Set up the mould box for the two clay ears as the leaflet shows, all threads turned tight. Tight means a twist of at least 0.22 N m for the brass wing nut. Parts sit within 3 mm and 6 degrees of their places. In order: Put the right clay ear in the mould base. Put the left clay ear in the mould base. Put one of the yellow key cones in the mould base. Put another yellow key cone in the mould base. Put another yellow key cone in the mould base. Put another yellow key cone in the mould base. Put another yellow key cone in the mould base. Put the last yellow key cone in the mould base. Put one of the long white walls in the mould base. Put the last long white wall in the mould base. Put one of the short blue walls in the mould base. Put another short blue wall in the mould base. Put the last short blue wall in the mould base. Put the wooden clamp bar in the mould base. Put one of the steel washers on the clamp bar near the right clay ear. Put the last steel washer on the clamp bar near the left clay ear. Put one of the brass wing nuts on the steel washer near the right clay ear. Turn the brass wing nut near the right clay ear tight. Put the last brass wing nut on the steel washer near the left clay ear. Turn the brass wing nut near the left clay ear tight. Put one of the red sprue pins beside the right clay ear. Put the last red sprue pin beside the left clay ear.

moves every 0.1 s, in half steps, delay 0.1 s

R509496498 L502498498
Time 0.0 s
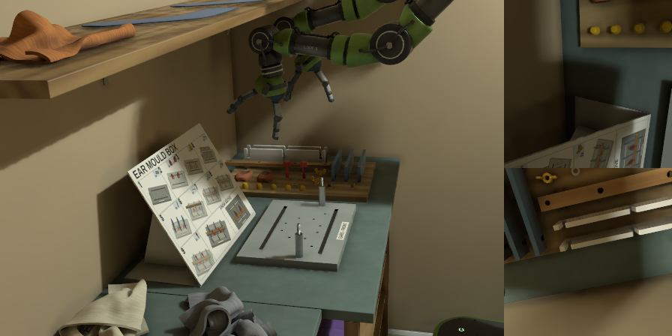C518 R542609765500600500407500538126t500425646i512574647m488574647e605522752 L496608690456588518581548467126t500575645i512426647m488426647e587552653

R509500498e498500502 L504502499
R509512498e500514502 L504514499e493512503
R511530498e500536500 L504532501e495530503
R509548498e496538501 L502552500e493542503
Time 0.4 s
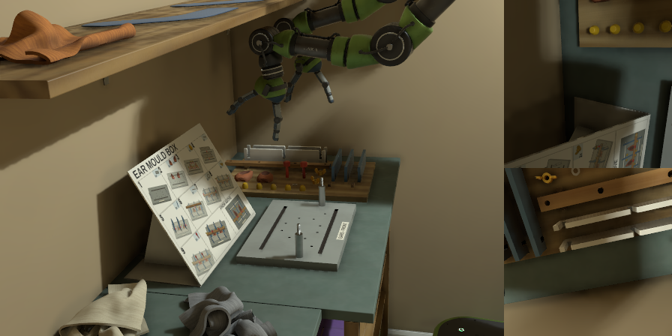C518 R542610765500600500407500538126t500425646i512574647m488574647e604522752 L496609690456588518581548467126t500575645i512426647m488426647e587553653

R508562500e493540503 L502564500e493550503
R506566499e493544503 L502568500e493552503
R506562499e498552502 L502564498e496554501
R506558499e500558500 L502560498e496554501
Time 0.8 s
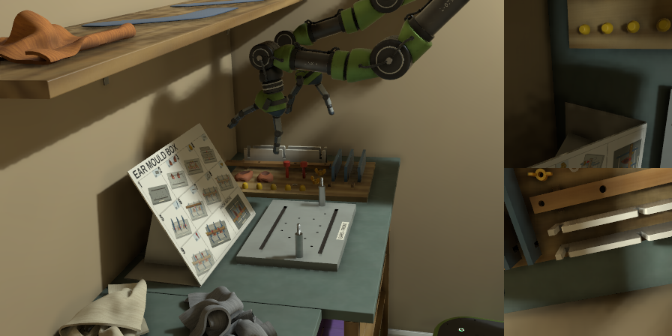C518 R542621765500600500407500538126t500425646i512574647m488574647e604529752 L496620690456588518581548467126t500575645i512426647m488426647e587561653

R509554498e500560500 L502556498e496554501
R509546498e504566501 L502546500e495552503
R509530498e506560499 L502532500e495540503
L502514500
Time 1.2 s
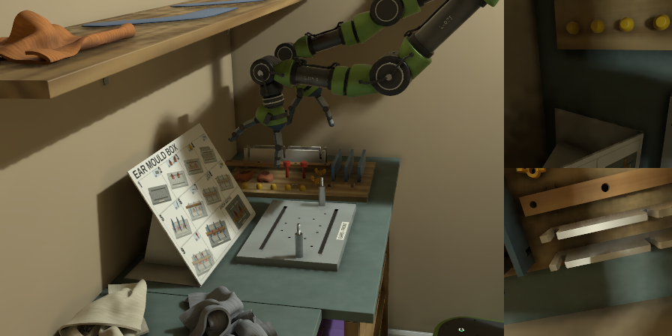C518 R542630765500600500407500538126t500425646i512574647m488574647e604539752 L496630690456588518581548467126t500575645i512426647m488426647e587571653

hold
hold
hold
hold
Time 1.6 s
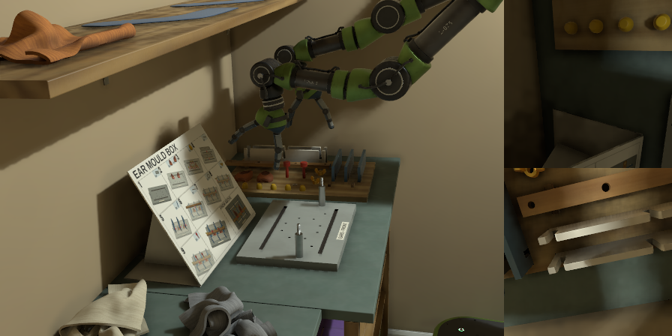C518 R542631765500600500407500538126t500425646i512574647m488574647e604545752 L495631690456588518581548467126t500575645i512426647m488426647e587575653

hold
R504498501499490504500t500504500i500496500m500496500 L497488504507500507500
R500500502498478508500t500512500i500488500m500488500 L491476504515496515500
R495504503497458514500 L483460491528490526500
R491504504497444518500t500511499i500490499m500490499 L478448467538482534500
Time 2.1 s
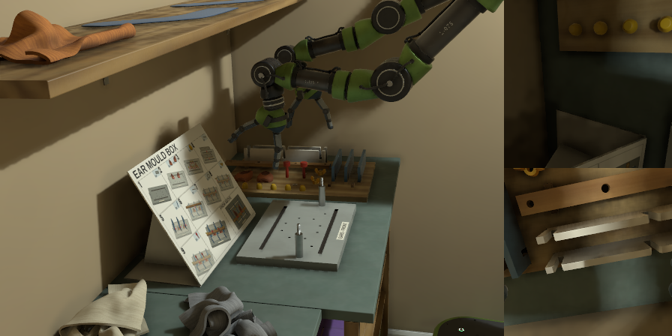C518 R541632765499600499406499534122t500430646i512568647m488568647e605546751 L495629691453586521580551469126t500575645i512426647m488426647e588576652

R491504502497434518500t500511499i500490499m500490499 L475442428544474535500
R492502500497428518500t500511500i500489500m500489500 L474446391545468531500
R496500499497424516500t500512500i500488500m500488500 L475456365538466526500
R498498498497422516500t500513500i500487500m500487500 L475468355527466519500
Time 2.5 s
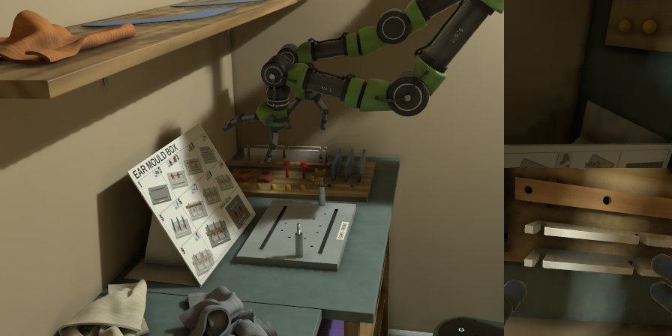C518 R539633766490599495401490500093t500445645i512554646m488554646e609554749 L490620682435570531571570492126t500575645i512426647m488426647e596584642

R503496496497422514500t500512500i500488500m500488500 L474478350513468515500
R507494493498422512500t500511500i500488500m500488500 L472484350500472510500
R512492490498422512500i500494500m500494500 L472486350485476503500
R516490489500422512500t500502500 L472486352474480497500
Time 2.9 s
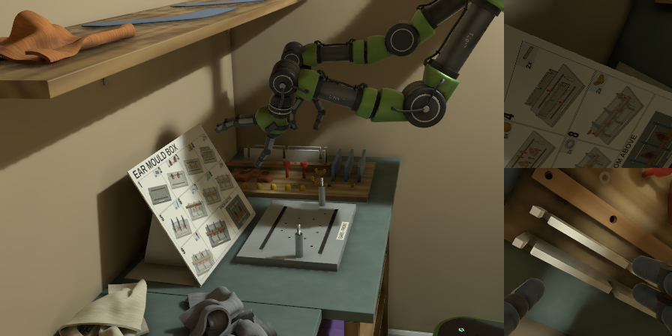C518 R538632765486598487412482457064t500459645i512540647m488540647e615563746 L485616657424560525564576513126t500575645i512426647m488426647e601588633

R519488485500422512500t500506499i500495499m500495499 L476482359467482492500
R522488482502422513500t500515497i500488498m500488498 L481482368466484487500
R525488478504422513500t500504500i500497500m500497500 L488480392470486486500
R529492475504422511500t500496501i500502501m500502501 L493482419476490487500
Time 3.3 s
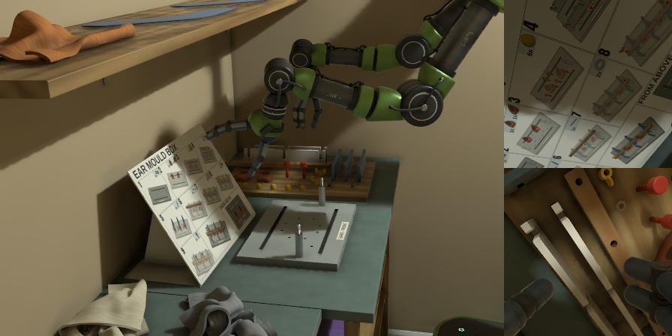C518 R540630763486597480440476423049t500467645i512533646m488533646e623572743 L480614633424565508565576508126t500575645i512426647m488426647e596585628

R536494474506422509500 L499488455
R542496473509422508500 L502492480493496497500
R545500476509422506500i500502500m500502500
R549502479512422502500
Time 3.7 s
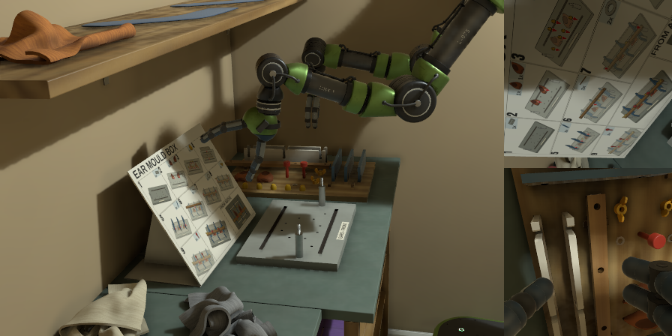C518 R545629758490597478481477405053t500464645i512534647m488534647e633581740 L479612622428569498569572503126t500575645i512426647m488426647e591582626

R550502485512422500500
R549500489513422496500
R544498494513422496500 L502498500
R537496499515422497500
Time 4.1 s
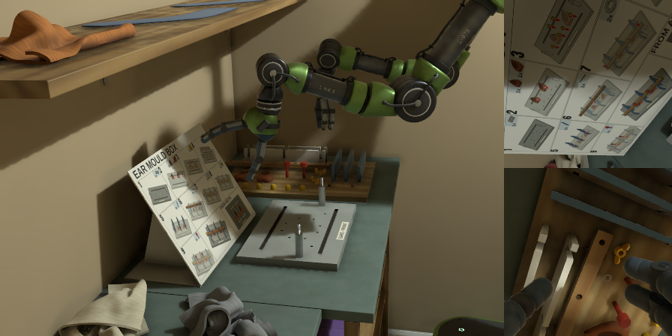C518 R553630755499598482525483405055t500464646i512536647m488536647e643588737 L479612622428569497569572503126t500575645i512426647m488426647e591582626

R528494503515422499500
R517488505514422503500
R507484507511426506500
R497482507511432508500
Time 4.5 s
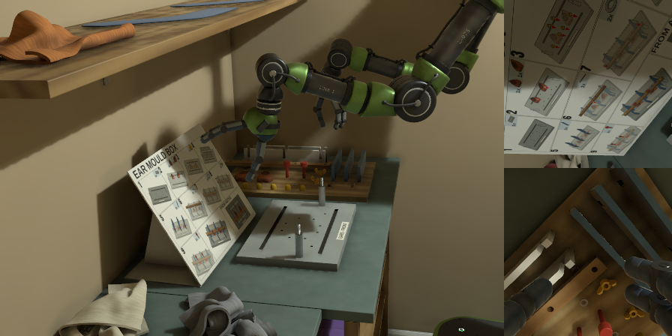C518 R558629755506599492565490424055t500464646i512536647m488536647e650591736 L479612622428569497569572503126t500575645i512426647m488426647e591582626

R491482506508444510500
R489484504506458509500
R493490503503474507500
R498494502
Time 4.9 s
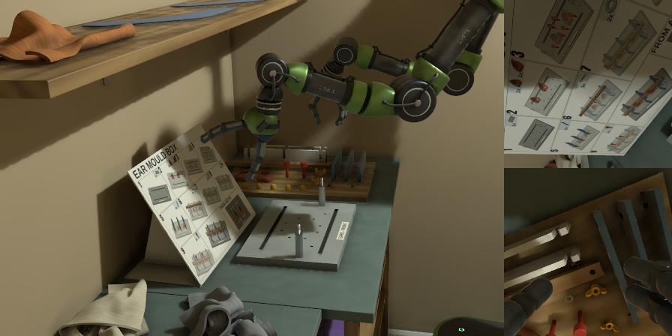C518 R557626756503600499587497450055t500464646i512536647m488536647e653593736 L479612622428569497569572503126t500575645i512426647m488426647e591582626

R500498500500496502500
R502498500
hold
hold
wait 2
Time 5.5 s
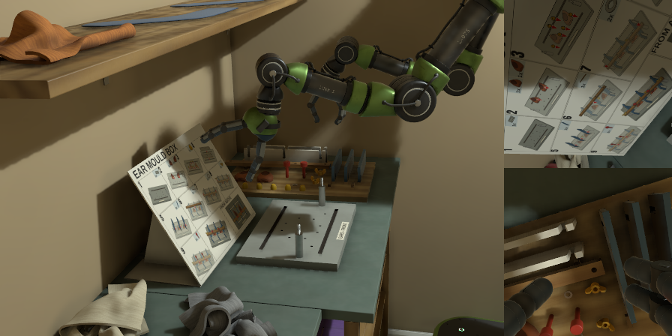C518 R556626756502600500589498455055t500464646i512536647m488536647e653593736 L479612622428569497569572503126t500575645i512426647m488426647e591582626

R506498501 L506496501
hold
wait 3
B500501503
B502502511
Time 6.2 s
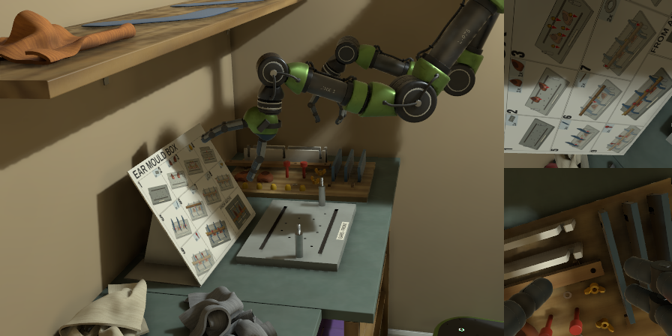C518 R556625756502600499589498455055t500464646i512536647m488536647e654593736 L480612622428569497569572503126t500575645i512426647m488426647e592582626

R502498500 B503505523
B505507535
L500500498 B506510546
B508512557
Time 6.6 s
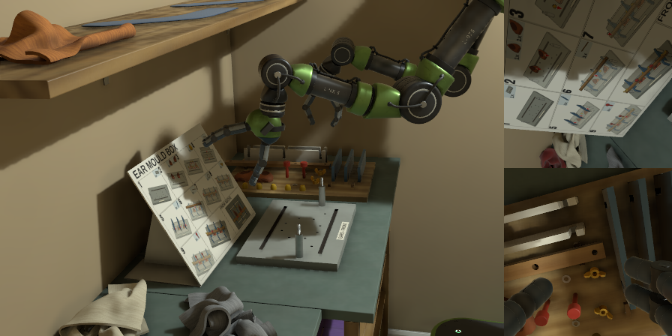C518 R550626748502600499592498461055t500464646i512536647m488536647e648593733 L482612608428569492569572507126t500575645i512426647m488426647e593582619

B508514565
B509515571
B510516576
B510517579
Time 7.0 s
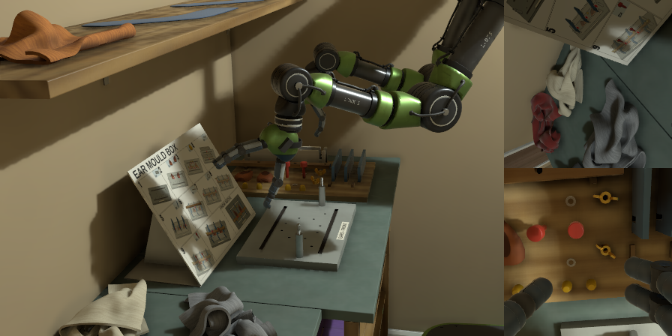C518 R533626717502600500598498478055t500464646i512536647m488536647e632593721 L491612568431569479566572520126t500575645i512426647m488426647e599582599

B510517579
B510517577
B509516574
B508514569
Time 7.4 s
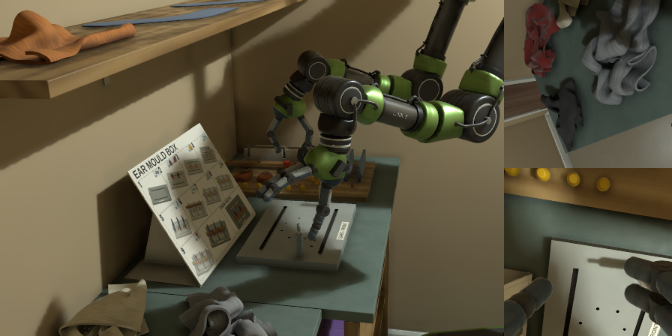C518 R520625675502600500600498501055t500464646i512536647m488536647e616593702 L514612521437569464560572535126t500575645i512426647m488426647e611582576

B508513561
B507511552
B505509541
B504506530
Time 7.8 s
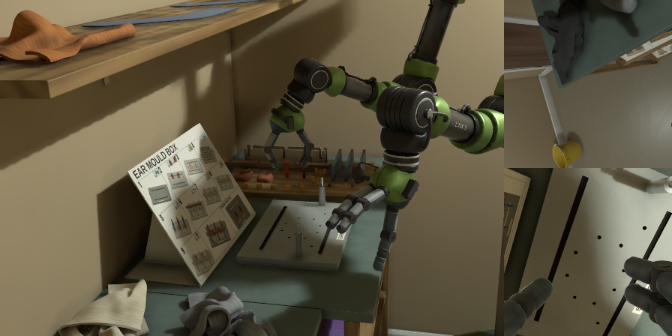C518 R517625641502600501598498520055t500464646i512536647m488536647e607593685 L540612488445569453552572545126t500575645i512426647m488426647e625582560

B503503517
hold
hold
hold
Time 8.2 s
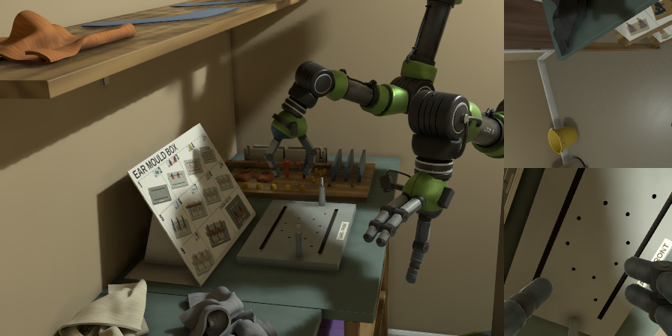C518 R517625630502600501597498525055t500464646i512536647m488536647e604593679 L549612478448569450550572548126t500575645i512426647m488426647e630582556

hold
hold
hold
hold
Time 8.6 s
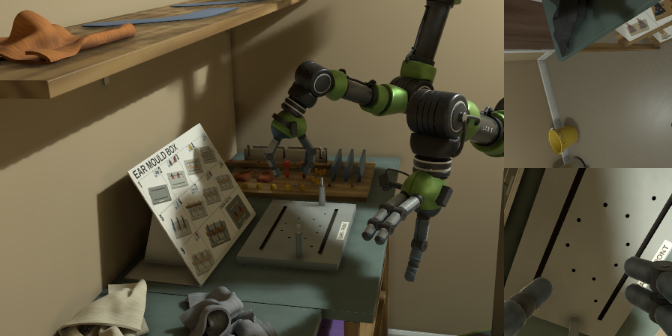C518 R517625631502600501597498525055t500464646i512536647m488536647e604593679 L549612479448569450550572548126t500575645i512426647m488426647e630582556

hold
hold
R495498524500504500500
R489498545500510500500
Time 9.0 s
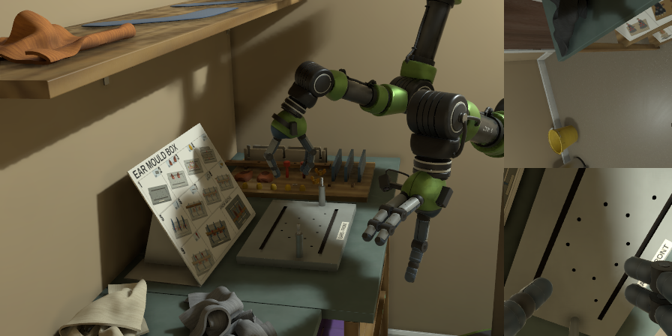C518 R517625631502600501597498525055t500464646i512536647m488536647e604593679 L549612479448569450550572548126t500575645i512426647m488426647e630582556

R478498579500516500500
R470500604500522500500
R464500623500526500500
R462500633500528500500
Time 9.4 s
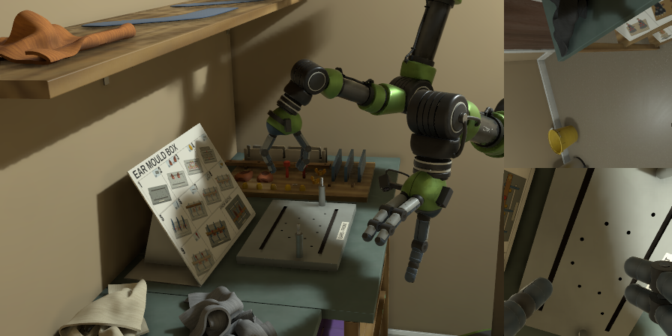C518 R514625641502600501598498518055t500464646i512536647m488536647e604593682 L549612479448569450550572548126t500575645i512426647m488426647e630582556

R461498635500528500500
R461498637500528502500
R461498637500528502500
R461500637502528500500
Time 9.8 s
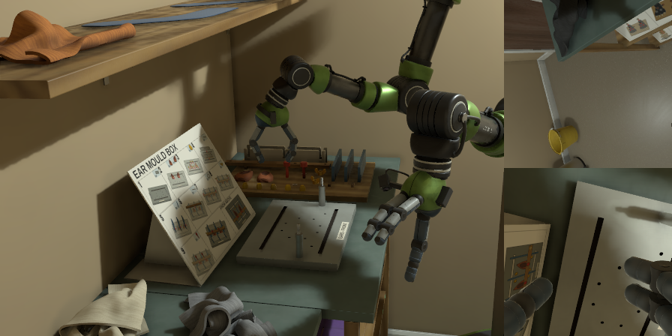C518 R508625663502600500600498502055t500464646i512536647m488536647e603594688 L549612479448569450550572548126t500575645i512426647m488426647e630582556

R461498637502528500500
R461498637502528500500
R461500637500530500500
R461500635500530500500
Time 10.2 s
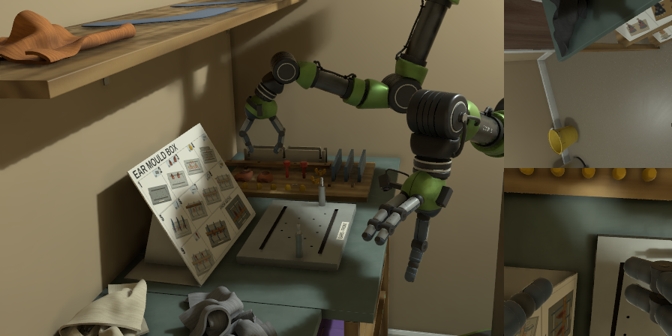C518 R501625685502600499599498486055t500464646i512536647m488536647e600593693 L549612479448569450550572548126t500575645i512426647m488426647e630582556

R461500635502528500500
R461504635502528500500
R461512635502528502500
R464526632502528502500
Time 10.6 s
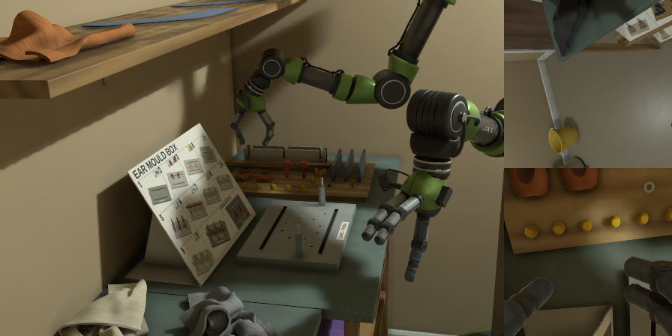C518 R494626707502600499595498470055t500464646i512536647m488536647e594591699 L549612479448569450550572548126t500575645i512426647m488426647e630582556

R466546624502526502500
R470566610502524500500
R477590587500518500500
R484602562500514500500
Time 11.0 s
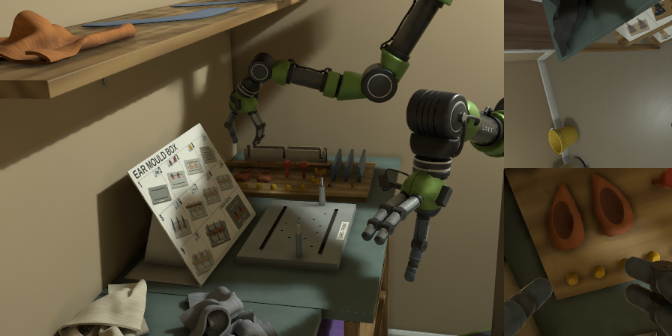C518 R488632728502600499589498455055t500464646i512536647m488536647e587587706 L549612479448569450550572548126t500575645i512426647m488426647e630582556

R491596537
R497576516502504502500
R501546504
hold
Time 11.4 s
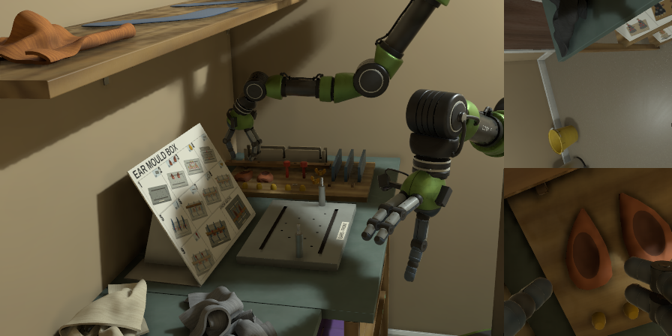C518 R485648737502600499586497450055t500464646i512536647m488536647e584584709 L549612479448569450550572548126t500575645i512426647m488426647e630582556

hold
hold
hold
hold
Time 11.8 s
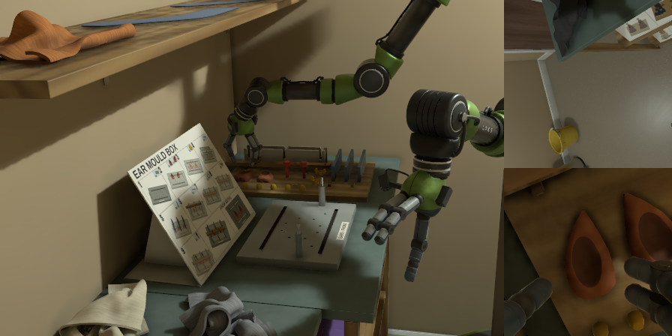C518 R485651737501600499586498450055t500464646i512536647m488536647e584585709 L549612479448569450550572548126t500575645i512426647m488426647e630582556

hold
hold
R502498498
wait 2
R500500498
R501504496
R501508496
R503512496
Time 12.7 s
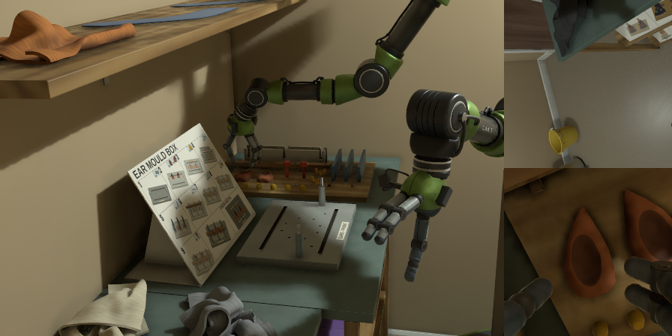C518 R485652736501600499586498450055t500464646i512536647m488536647e584585709 L549612479448569450550572548126t500575645i512426647m488426647e630582556

R504512499
R504514499
R502514500
R502514500
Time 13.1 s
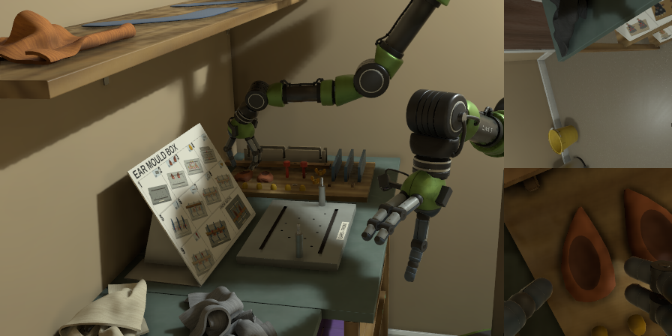C518 R485654736501600499586498450055t500464646i512536647m488536647e584585709 L549612479448569450550572548126t500575645i512426647m488426647e630582556

R502512500
R502512500
R502512500
R502514500
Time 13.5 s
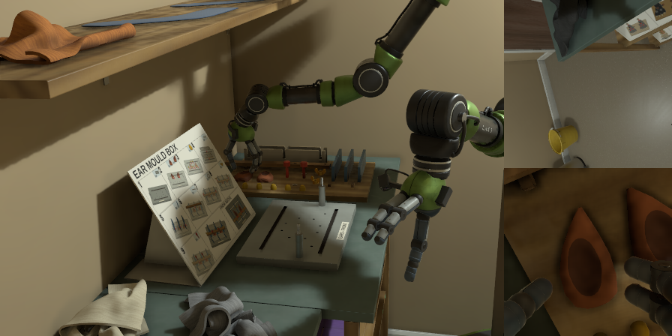C518 R485656736501600499586498450055t500464646i512536647m488536647e583584709 L549612479448569450550572548126t500575645i512426647m488426647e630582556

R502514500
R502512500
R502512500
R502512500
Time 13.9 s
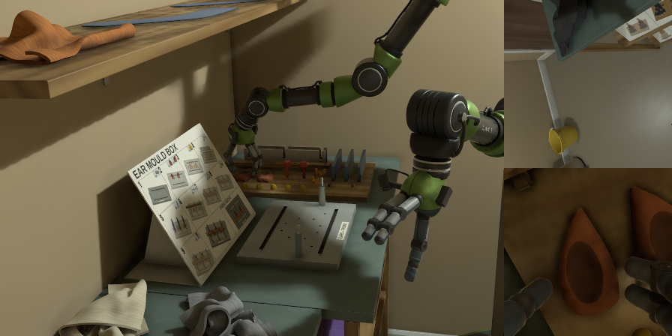C518 R485659736502600499586498450055t500464646i512536647m488536647e582584709 L549612479448569450550572548126t500575645i512426647m488426647e630582556

R502512500
R502512500
R502512500
hold
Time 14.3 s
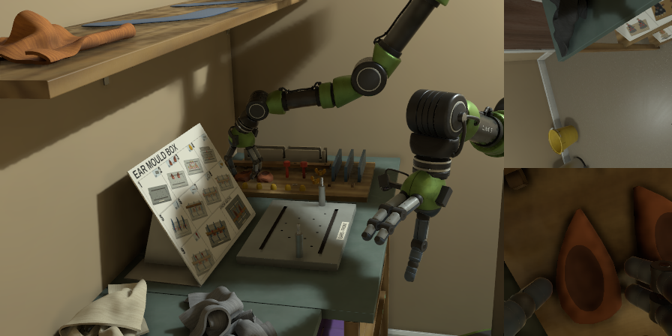C518 R485661736501600499586498450055t500464646i512536647m488536647e582583709 L549612479448569450550572548126t500575645i512426647m488426647e630582556

hold
hold
Rt500502500i500498500m500498500
Rt500505500i500495500m500495500
hold
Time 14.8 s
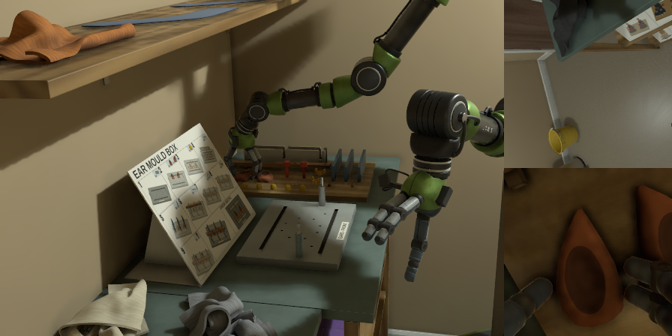C518 R485662736501600499586499450055t500464645i512536647m488536647e582583709 L549612479448569450550572548126t500575645i512426647m488426647e630582556

Rt500505500i500495500m500495500
Rt500505500i500495500m500501500
Rt500499500i500495500
Rt500499500i500495500
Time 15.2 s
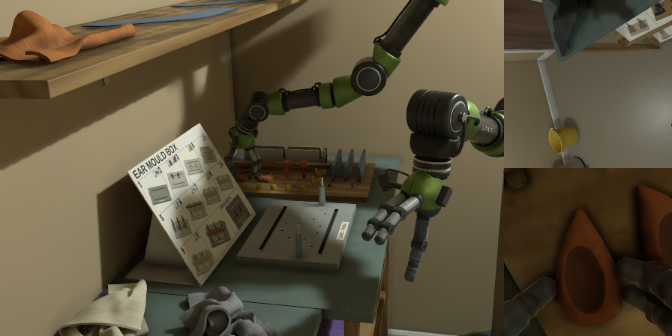C518 R485662736501600499586499450047t500467646i512529647m488533647e582583709 L549612479448569450550572548126t500575645i512426647m488426647e630582556

Rt500503500i500499500m500498500
Rt500511498i500494499m500492499
Rt500519495i500489497m500486497
Rt500521494i500485496m500484497
R504498501m500485496
R504494501t500520494i500484495m500484496
R504490501
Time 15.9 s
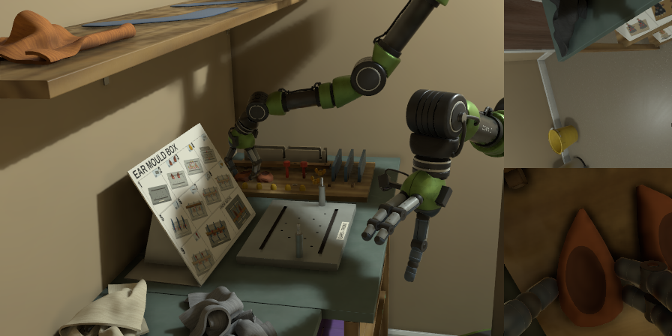C518 R485662736501600499586499450044t500469645i512528647m488532647e582583709 L549612479448569450550572548126t500575645i512426647m488426647e630582556

R502484500
R503470496500504500500
R506456491500512500500
R512450480500528500500
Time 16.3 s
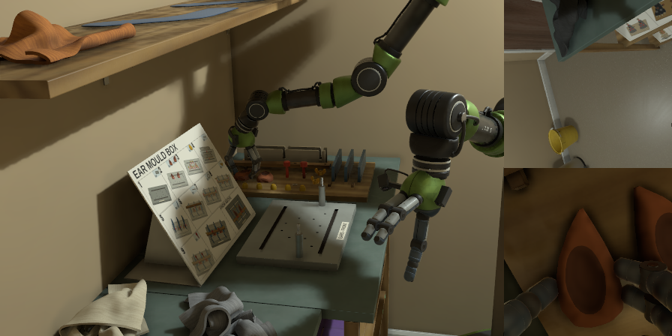C518 R485660736501600499586498449043t500469645i512527646m488532646e582584709 L549612479448569450550572548126t500575645i512426647m488426647e630582556

R516456469500546500500
R520466459500560500500
R521474455500566500500
R523482456500570500500
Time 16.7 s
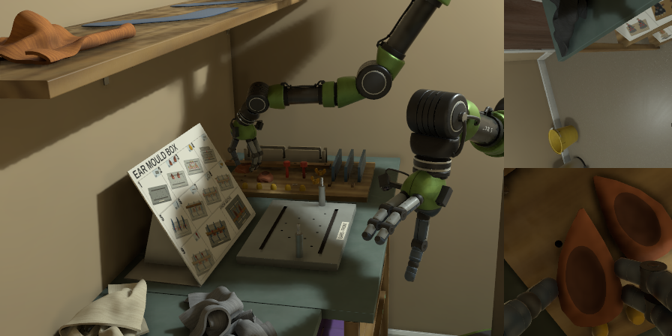C518 R487653731501600499573498432043t500469645i512528646m488532646e585585706 L549612479448569450550572548126t500575645i512426647m488426647e630582556

R523486456502570500500
R523488456502570502500
R523490454501570504500
R523492454499570506500
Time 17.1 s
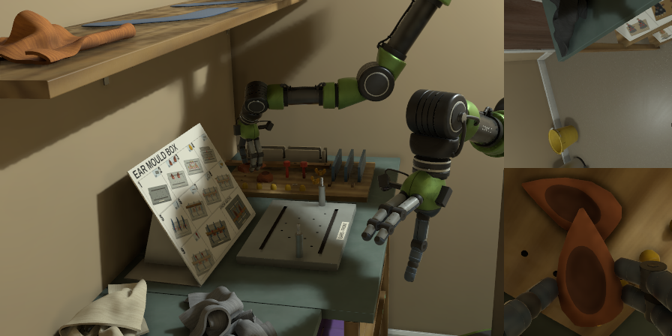C518 R491651724500600499541499409043t500469645i512528646m488532646e584586702 L549612479448569450550572548126t500575645i512426647m488426647e630582556

R525494454498568510500
R523494456497566516500
R524496458496566522500
R524496458495564526500
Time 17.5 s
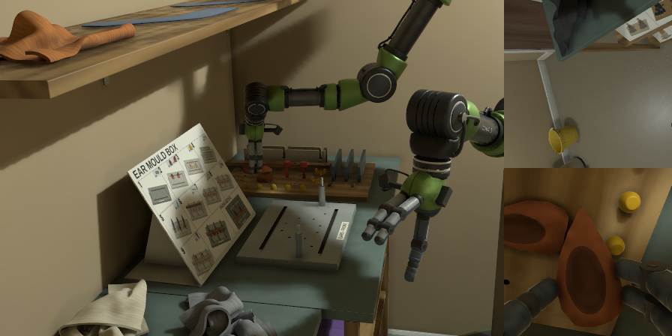C518 R494650716493600499503499400043t500469645i512528646m488532646e585586698 L549612479448569450550572548126t500575645i512426647m488426647e630582556

R524496458492562529500
R526498458488560530500
R524498460486560532500
R524500460482560531500
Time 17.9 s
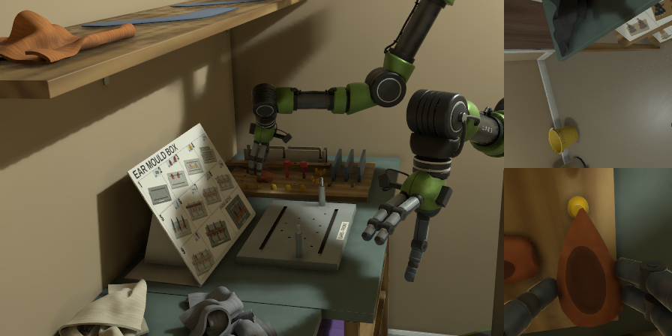C518 R498650709477597501467493406043t500469645i512528646m488532646e591590696 L549612479448569450550572548126t500575645i512426647m488426647e630582556

R524500460478560528500
R524500460473560523500
R524498458470560519500
R525500456469560514500
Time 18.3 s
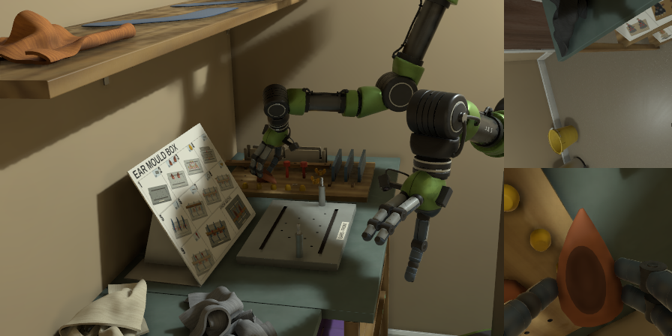C518 R501650702461592500440475424043t500469645i512528646m488532646e599593695 L549612479448569450550572548126t500575645i512426647m488426647e630582556

R523498456467560510500
R525500456466560506500
R523498458465560503500
R523498458463560501500
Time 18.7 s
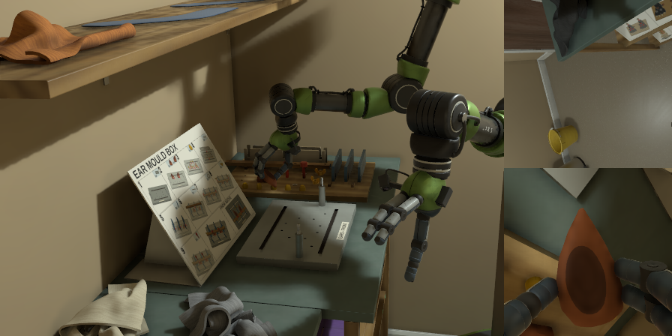C518 R505650694454589499421459454043t500469645i512528646m488532646e603594695 L549612479448569450550572548126t500575645i512426647m488426647e630582556

R523498458464558499500
R524498458464558497500
R523498458464558497500
R523498456462560495500
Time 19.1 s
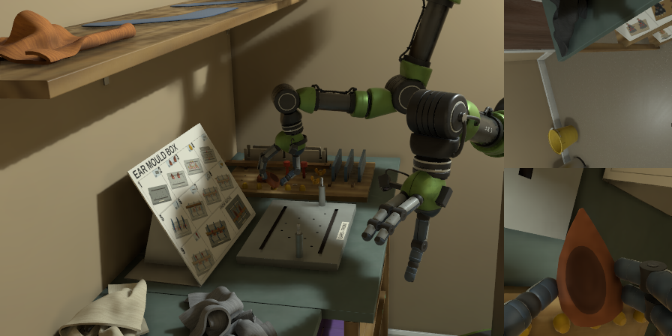C518 R508650687453588497412453493043t500469645i512528646m488532646e605595695 L549612479448569450550572548126t500575645i512426647m488426647e630582556

R523500456462560495500
R523498456463560491500
R523498458465560489500
R523498458466560487500
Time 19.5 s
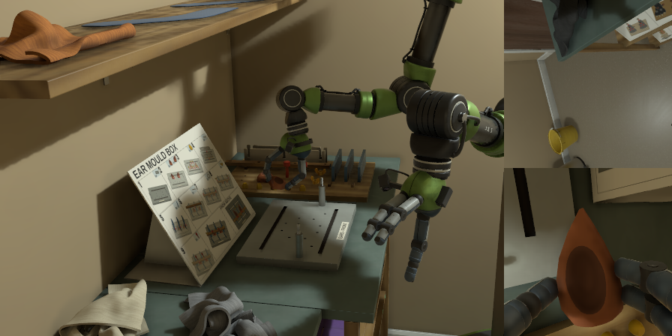C518 R512650679455589494415459532043t500469645i512528646m488532646e608596695 L549612479448569450550572548126t500575645i512426647m488426647e630582556

R523500458469560484500
R521498457471560480500
R519496457474560477500
R521498457479558473500
